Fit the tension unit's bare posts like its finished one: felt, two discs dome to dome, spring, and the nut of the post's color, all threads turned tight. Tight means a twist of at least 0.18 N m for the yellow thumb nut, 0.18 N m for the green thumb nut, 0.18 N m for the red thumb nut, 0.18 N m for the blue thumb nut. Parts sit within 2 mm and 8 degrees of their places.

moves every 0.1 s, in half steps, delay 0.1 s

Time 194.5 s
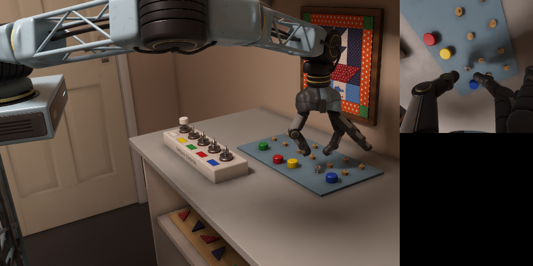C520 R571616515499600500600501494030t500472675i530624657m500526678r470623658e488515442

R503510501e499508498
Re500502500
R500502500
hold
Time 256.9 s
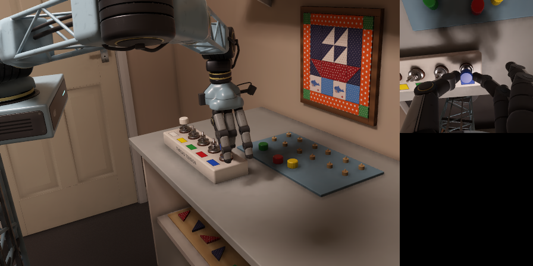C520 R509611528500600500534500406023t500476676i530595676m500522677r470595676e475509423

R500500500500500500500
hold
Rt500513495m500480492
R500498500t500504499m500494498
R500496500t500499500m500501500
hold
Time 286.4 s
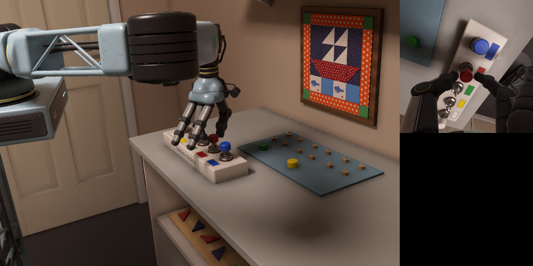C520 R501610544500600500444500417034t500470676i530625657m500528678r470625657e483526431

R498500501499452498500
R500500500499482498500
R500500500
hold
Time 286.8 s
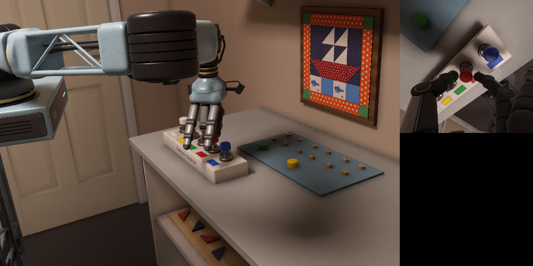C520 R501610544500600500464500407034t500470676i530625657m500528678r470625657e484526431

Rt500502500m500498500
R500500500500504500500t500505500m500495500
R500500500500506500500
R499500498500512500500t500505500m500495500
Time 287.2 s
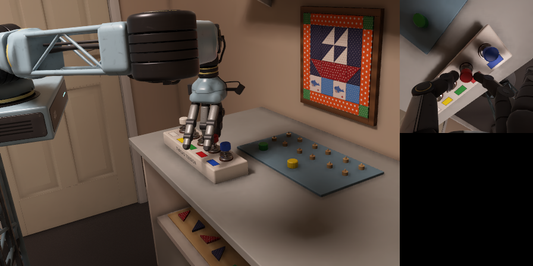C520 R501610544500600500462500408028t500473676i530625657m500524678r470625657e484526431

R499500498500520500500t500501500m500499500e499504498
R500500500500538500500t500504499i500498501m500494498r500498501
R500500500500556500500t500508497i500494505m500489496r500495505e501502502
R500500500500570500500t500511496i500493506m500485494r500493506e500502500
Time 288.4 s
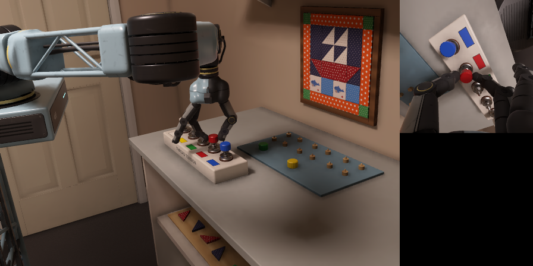C520 R501610544500600500404500526025t500475676i530604672m500523678r470604672e484527431

R499498498500580500500i500492504r500493504e499502498
R499498498500580500500e499502496
R500498500500580500500e500498500
R500498500500580500500i500497501e500498500
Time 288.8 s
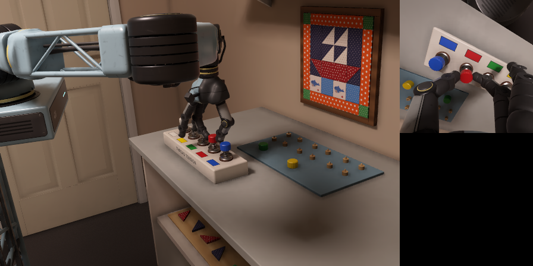C520 R501610544500600500434500576024t500475675i530596676m500523678r470598675e484527431

R500498500500580500500e499502498
R500498500500580500500e500500500
R500498500500580500500e500502500
R500498500499580498500e500500500
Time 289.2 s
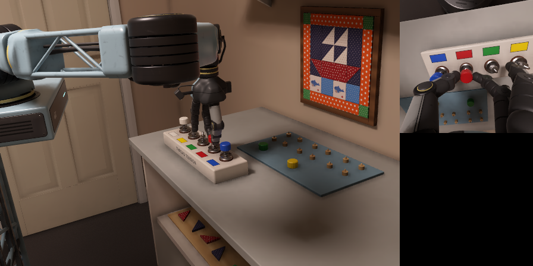C520 R501610544499600500487500599024t500475675i530594676m500523678r470598675e484527431

R499498498499582498500e500504500
R499498498500582500500
R501498497500580500500e499500498
R499498498500580500500
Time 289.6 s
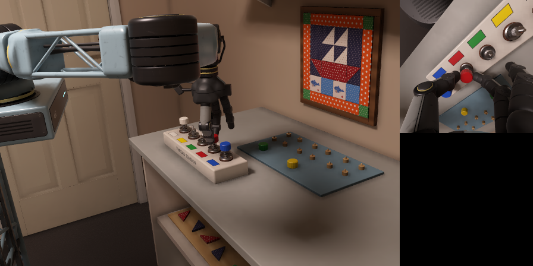C520 R501610545500600500545500589024t500476675i530594676m500523678r470598675e484527431

R500498500500580500500e500500500
R499498498500580500500e499506498
R501498497500580500500
R501498497500580500500e499500496
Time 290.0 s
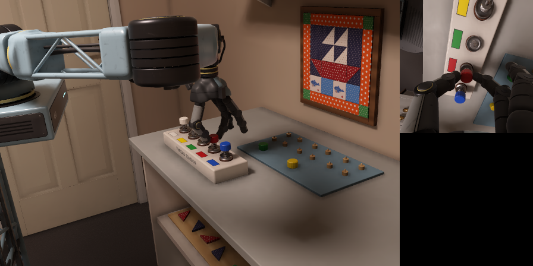C520 R501610545500600500587500549024t500476675i530594676m500523678r470598675e484528431

R499498498500580500500e499504496
R499498498500582500500e499504496
R499498498500582500500
R499498498500580500500e499502498
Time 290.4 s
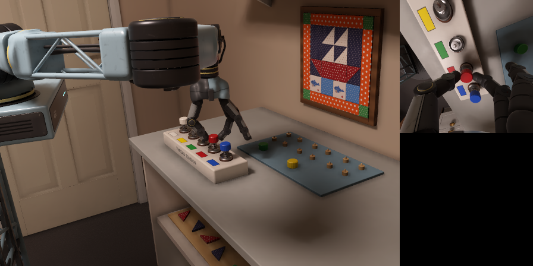C520 R501610545500600500600500491024t500475675i530594676m500523678r470598675e484528431

R499498498500580500500
R499500498500580500500e499504498
R499498498500580500500e498504501
R499498498500580500500e499504498
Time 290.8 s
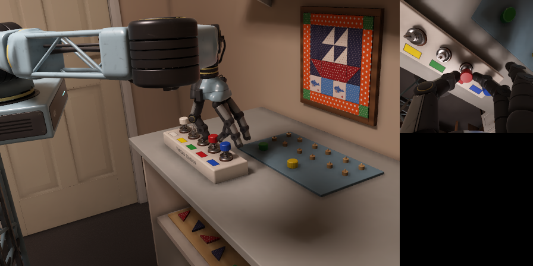C520 R501610545500600500578500437024t500475675i530594676m500523678r470598675e483529431

R499498498500580500500e500502500
R499498498500580500500e501502502
R500500500500576500500
R500500500500548500500
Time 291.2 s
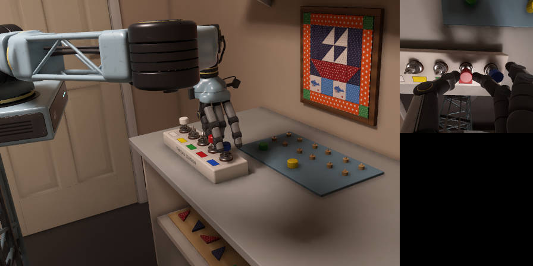C520 R501610544500600500531500405024t500475675i530594676m500522678r470598675e484529431

hold
hold
hold
R500498500500496500500t500505499m500493498
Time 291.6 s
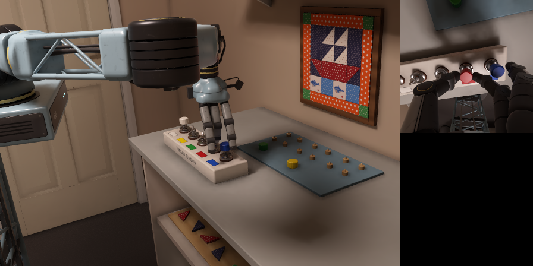C520 R501610544500600500524500403024t500475675i530594676m500522678r470598675e484528431

R500498500500490500500t500499500m500499500e500508500
R500500500500476500500m500501500e500508500
R500500500500458500500
R498500501500438500500t500499500m500501500e500496500
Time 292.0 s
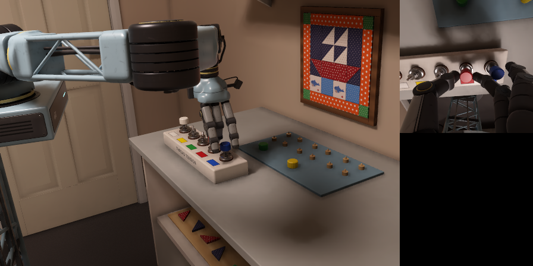C520 R501610544500600500540500408027t500473676i530594676m500524678r470598675e484529431

R498500501500426500500e499500498
R500500500500420500500t500497500m500503500e499502498
R500500500500418500500t500498499m500503499e499498498
R498500501500416500500t500498500i500504498r500503498e499498498
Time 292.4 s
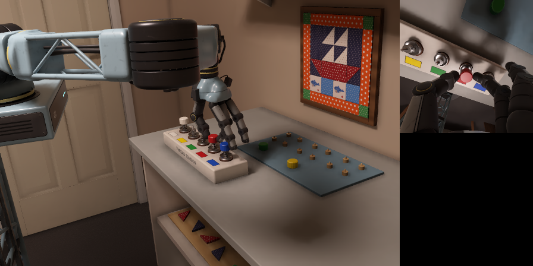C520 R501610545500600500583500445031t500471676i530594676m500526678r470598675e484529431

R500500500500418500500i500515492m500502500r500515491e500496500
R500500500498418501500i500520489r500520487e501498502
R500498500498418501500i500520488r500519487
R498498501500418500500i500517488r500514490e499500498
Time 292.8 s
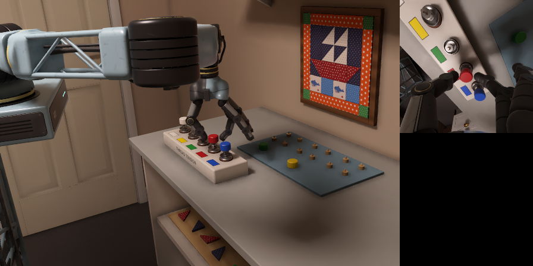C520 R501610545500600500600500502034t500470676i530612667m500528678r470615665e484528431

R500496500500418500500i500511491r500509493e500498500
R499502498500418500500i500507494e499502496
R500502500500418500500r500502498e499504498
R500498500500418500500i500502498
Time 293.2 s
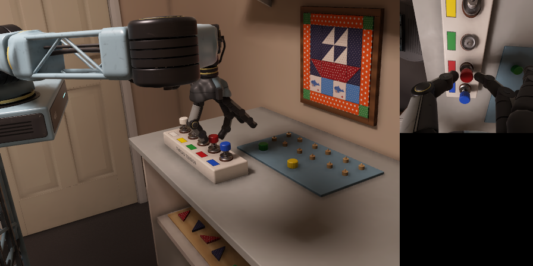C520 R501610545500600500581500559034t500470676i530623658m500528678r470623658e484528431

R498502501500418500500r500501499e500500500
R500502500500418500500e499504498
R499498498500418500500e498500501
R499498498500418500500e501494502
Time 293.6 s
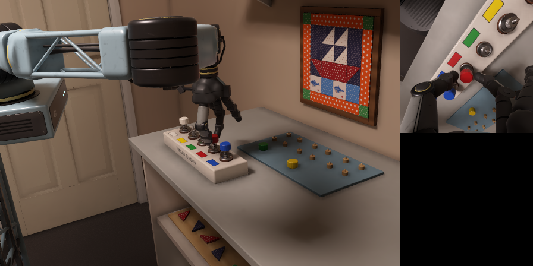C520 R501610544500600500533500595034t500470676i530624657m500528678r470625657e483527431

R498502501500418500500e499500503
R502498499500418500500e500498500
R500502500500418500500e500504500
R501496502499418498500e501492504
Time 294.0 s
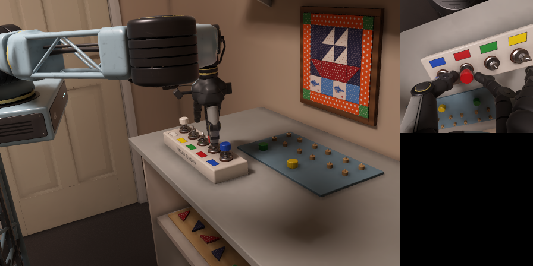C520 R501610544500600500480500598034t500470676i530624657m500528678r470625657e483528431

R498502501499418498500e501498502
R500500500500418500500e499500498
R501498497500418500500e499498498
R499500498498418501500e501496504
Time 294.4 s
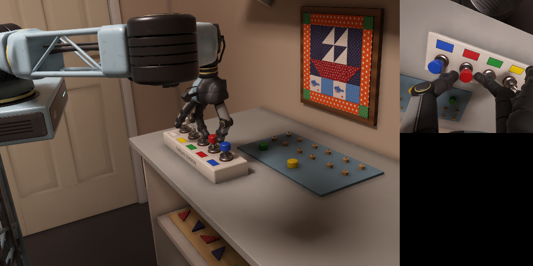C520 R501610544500600500423500564034t500470676i530624657m500528678r470625657e483527431

R500500500498418501500e501496504
R501500502500418500500e500502500
R502496499500418500500e500496500
R500500500500418500500e501496502
